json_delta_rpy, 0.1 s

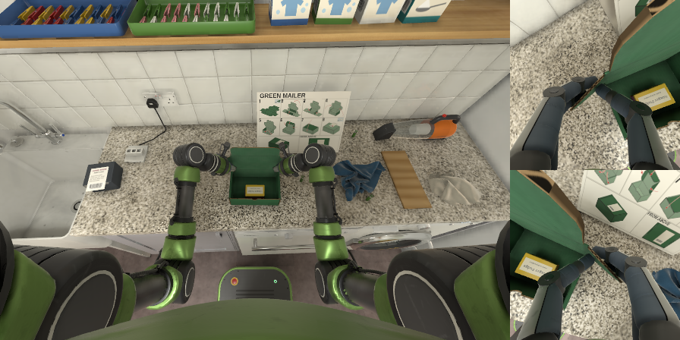R 551 -115 173, 58 8 -81, 44 -87 23, 3, tips 0 -9 143, 12 4 145, -12 19 146. L 553 116 175, 59 -9 -80, -45 -87 -23, 3, tips 0 9 144, 12 -4 145, -12 -19 146. Base. Head 0 60. Camera 101 0 895, 50 0 -87, 0 -100 0

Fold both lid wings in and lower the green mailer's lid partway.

{"right": {"position": {"x": -0.6, "y": 1.8, "z": 0.4}, "rotation": {"roll": 1.4, "pitch": 0.1, "yaw": -2.4}, "grip": 0.00, "index": {"index_x": 0.0, "index_y": -1.0, "index_z": -0.8}}, "left": {"position": {"x": -1.5, "y": -2.1, "z": -0.7}, "rotation": {"roll": -1.4, "pitch": 0.2, "yaw": 2.5}, "grip": 0.00}}
